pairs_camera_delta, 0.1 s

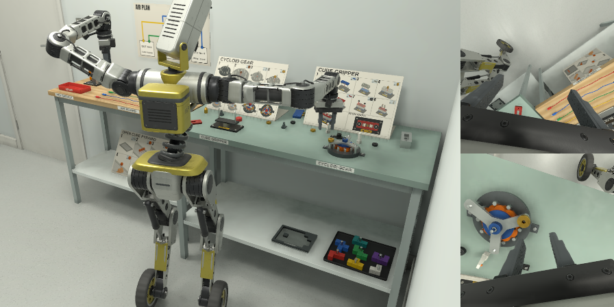R 415 -116 1797, 0 90 44, -100 0 1, 42. L -577 -424 1959, 0 90 43, -19 -43 89, 110. Base. Camera 778, 0 -90 -43

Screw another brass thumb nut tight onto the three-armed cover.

R: position x=-32 y=-23 z=+37 rotation rx=-0.5 ry=-23.0 rz=-10.9 | L: position x=+0 y=+0 z=+0 | base forward=+0 left=+0 turn_left=+0.0
